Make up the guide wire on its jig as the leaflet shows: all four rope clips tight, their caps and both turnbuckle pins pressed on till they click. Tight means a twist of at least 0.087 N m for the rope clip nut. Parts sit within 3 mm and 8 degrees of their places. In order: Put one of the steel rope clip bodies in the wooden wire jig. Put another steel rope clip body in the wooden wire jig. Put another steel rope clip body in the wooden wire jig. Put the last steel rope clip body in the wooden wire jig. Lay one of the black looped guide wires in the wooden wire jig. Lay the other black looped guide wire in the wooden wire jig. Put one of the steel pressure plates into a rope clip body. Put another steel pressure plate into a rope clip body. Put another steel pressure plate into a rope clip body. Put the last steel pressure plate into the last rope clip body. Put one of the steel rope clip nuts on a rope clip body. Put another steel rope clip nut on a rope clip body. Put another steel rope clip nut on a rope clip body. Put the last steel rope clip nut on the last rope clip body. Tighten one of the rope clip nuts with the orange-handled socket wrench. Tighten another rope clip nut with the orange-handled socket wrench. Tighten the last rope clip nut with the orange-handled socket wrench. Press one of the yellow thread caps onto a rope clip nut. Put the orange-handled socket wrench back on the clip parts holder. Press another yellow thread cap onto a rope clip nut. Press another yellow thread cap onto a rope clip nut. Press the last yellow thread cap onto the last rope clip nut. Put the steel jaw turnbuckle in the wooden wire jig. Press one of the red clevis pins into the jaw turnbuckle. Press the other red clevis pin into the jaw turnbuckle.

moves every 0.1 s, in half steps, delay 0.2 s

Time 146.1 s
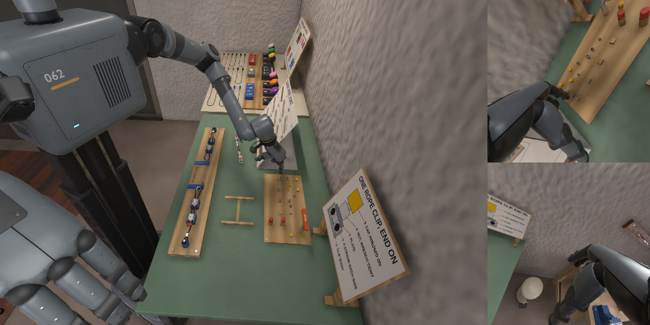C543 R459567274500600500588500452096t517487622i529606623m506607625r482607621e382589272 L530679437478592531408470525071t517513622i529395624m506456575r487459566e464587488

L501468477479484481500e476492518
L501470474477482477500
L500472471477482477500
L499474470477482480500
L499482473481486485500
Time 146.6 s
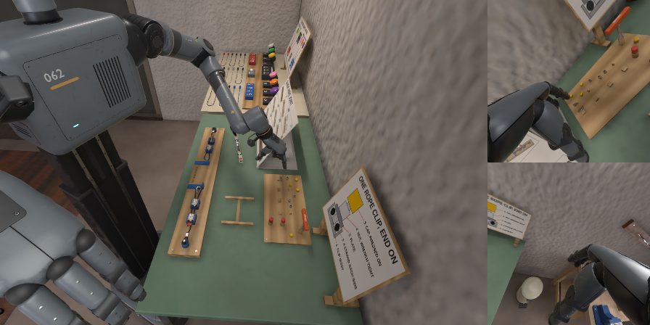C543 R459567274500600500588500452096t517487622i529606623m506607625r482607621e382589272 L531669429492599510401491514071t517513622i529395624m506456575r487459566e457584493

L500492478488492489500
L502498487494496494500
hold
hold
hold
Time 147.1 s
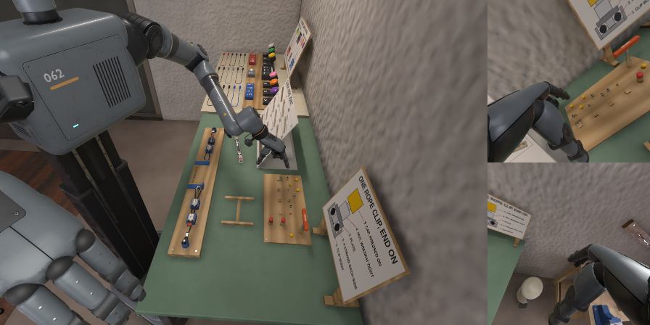C543 R458567274500600500588500452096t517487622i529606623m506607625r482607621e382589272 L531666424500600500400500507071t517513622i529395624m506456575r487459566e452588493

hold
L500482493
L503468481
L510472449
L514490418
L517502400e544550438
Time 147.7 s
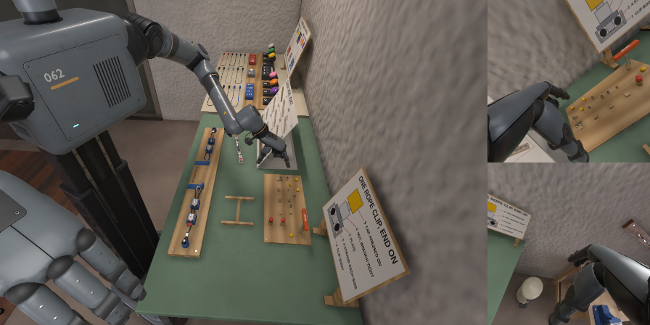C543 R458566274500600500588500452096t517487622i529606623m506607625r482607621e382589272 L532663423500600500400500507071t517513622i529395624m506456575r487459566e453588493

L517506403e545546434
L516508416
L510510432
L506510451
L504510469
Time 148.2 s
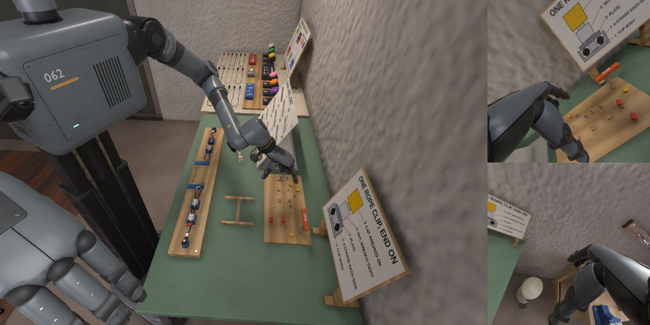C543 R459567273500600500588500452096t517487622i529606623m506607625r482607621e382589272 L536663397500600500400500507071t517513622i529395624m506456575r487459566e465601475

L503508485
hold
hold
hold
hold
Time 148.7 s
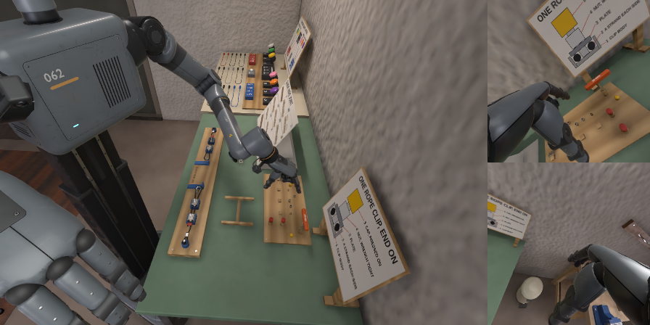C543 R459567274500600500588500452096t517487622i529606623m506607625r482607621e382589272 L537665392500600500400500507071t517513622i529395624m506456575r487459566e466604471

hold
L497482493500502500500
L495468487500506500500
L491476477500516500500
L490490469500526500500
L487498465500534500500
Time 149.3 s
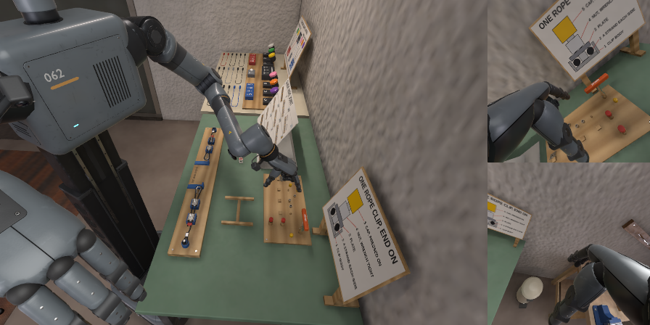C543 R459567274500600500588500452096t517487622i529606623m506607625r482607621e382589272 L536661389500600500401500513071t517513622i529395624m506456575r487459566e467603471

L487500465500536500500
L487504465500538500500e519482503
L487504465500538500500
L486504467499538502500
L487504465499538502500
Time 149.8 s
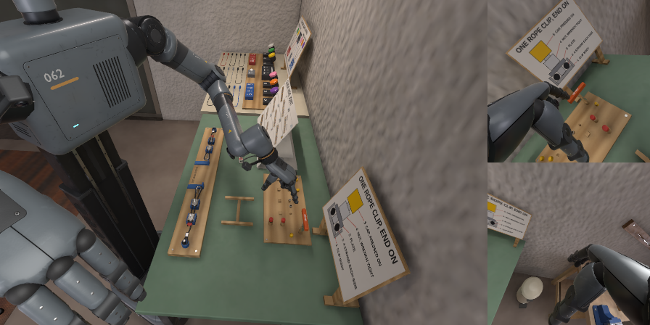C543 R459567274500600500588500452096t517487622i529606623m506607625r482607621e382589272 L532661379501600500411500545071t517513622i529395624m506456575r487459566e471599471

L489504466500538500500
L489504466500538500500
L487504465500538500500
L487506465500536500500
L487506465499538502500
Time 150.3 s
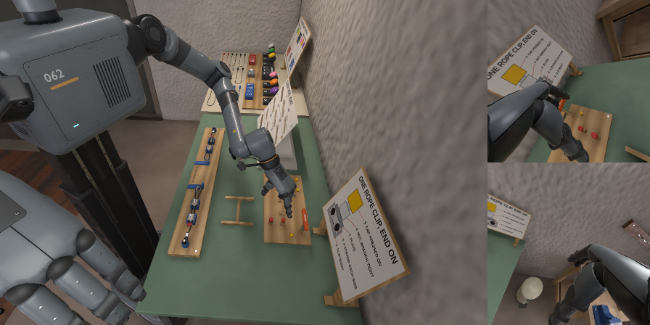C543 R459567274500600500588500452096t517487622i529606623m506607625r482607621e382589272 L529662370501600500432500574071t517513622i529395624m506456575r487459566e477595469

L488506468499538502500
L488506468498536499500
L488508468500536500500
L490512472499530502500
L492510476499520502500
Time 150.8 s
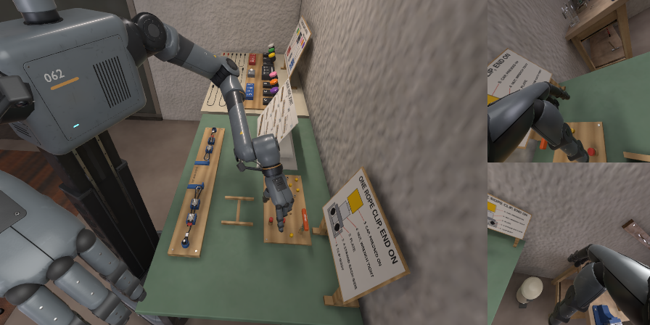C543 R459567274500600500588500452096t517487622i529606623m506607625r482607621e382589272 L526665361501600500462500592071t517513622i529395624m506456575r487459566e485590463

L495508487500510500500
hold
hold
hold
hold
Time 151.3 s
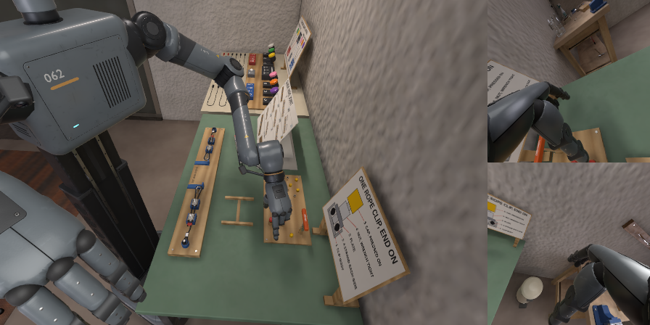C543 R458567274500600500588500452096t517487622i529606623m506607625r482607621e382589272 L525666358501600500471500596071t517513622i529395624m506456575r487459566e487590460

hold
L498482506500498500500e504484512
L495462518500494500500
L487460547500486500500
L479466580500476500500
L474472599500468500500
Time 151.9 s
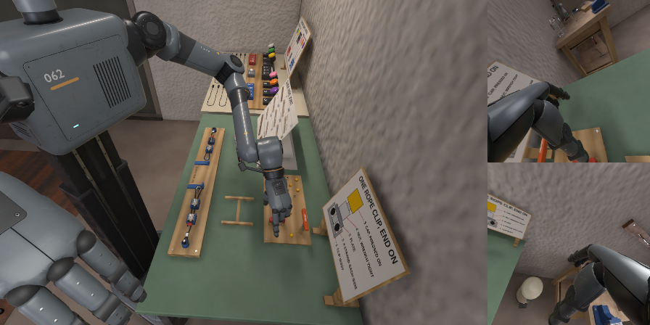C543 R459567273500600500588500452096t517487622i529606623m506607625r482607621e382589272 L524661361501600500467500595071t517513622i529395624m506456575r487459566e486586466

L474476606499464502500
L473478607499462502500
L474480606500462500500
L474480606502462501500
L473480607502464501500
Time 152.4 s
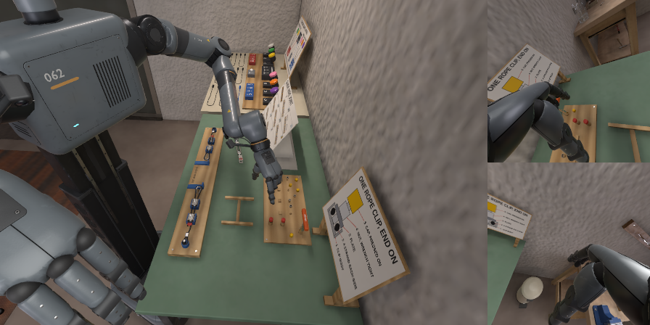C543 R459566274500600500588500452096t517487622i529606623m506607625r482607621e382589272 L517654388500600499440501580071t517513622i529395624m506456575r487459566e470577489

L474480606500464500500
L475480604500464500500
L478482594502466501500e460414526
Re498498499 L477484584502470501500e460424519
Re498500499 L478486579500472500500e431464523
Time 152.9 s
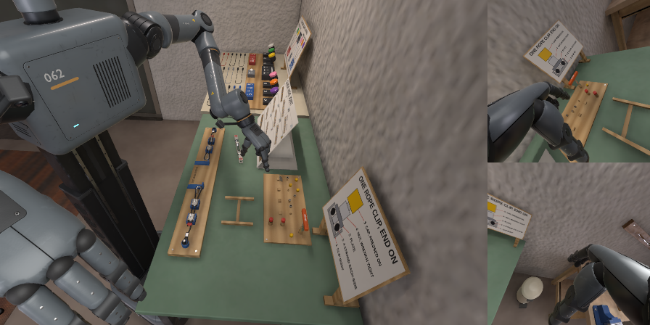C543 R458567274500600500588500452096t517487622i529606623m506607625r482607621e382589272 L511648416500600499417500555071t517513622i529395624m506456575r487459566e455556502

L476484590500468500500e391500533
L477480605502464501500e363516528
L475478609503464499500e351532513
L475482601503466499500e345556494
L479488585503472499500e361568476
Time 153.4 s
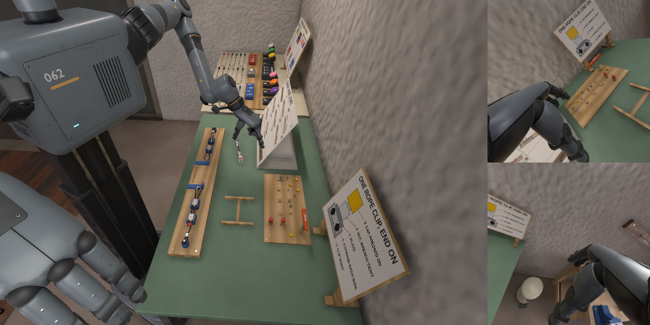C543 R459567274500600500588500452096t517487622i529606623m506607625r482607621e382589272 L505644439499600499404500529071t517513622i529395624m506456575r487459566e426555508

L484494566502478501500e393560469
L491500549502484501500e433540474
L495504533500490500500e462524481
hold
L498502506
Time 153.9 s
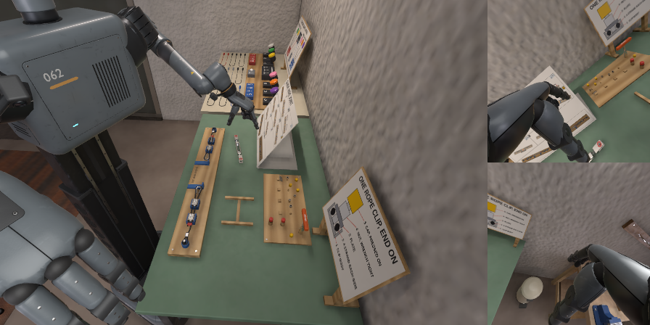C543 R458567273500600500588500452096t517487622i529606623m506607625r482607621e382589272 L501641457500600499400500508071t517513622i529395624m506456575r487459566e401567502

hold
hold
hold
L499494504t500497501i499508501e490510493
L498496513500498500500t500491501i499513501e477524484
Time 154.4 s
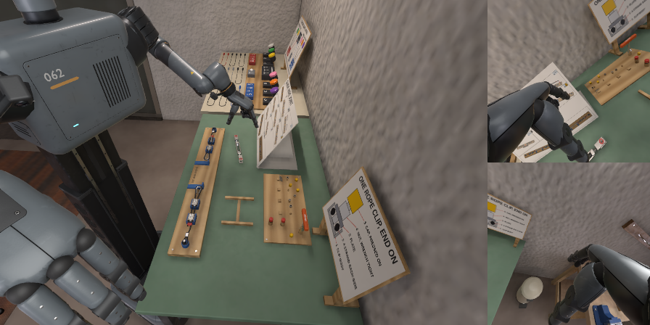C543 R458567274500600500588500452096t517487622i529606623m506607625r482607621e382589272 L501642459500600499400500507071t517513622i529395624m506456575r487459566e400567502

L495528525500490500500t500489501i499514499e464554468
L491566538500484500500t500489501i499512494e468568459
L491590542500480500500t500490497i499513487
L491596545500478500500t500488490i499512486
L491600545500476500500t500487484i499510490
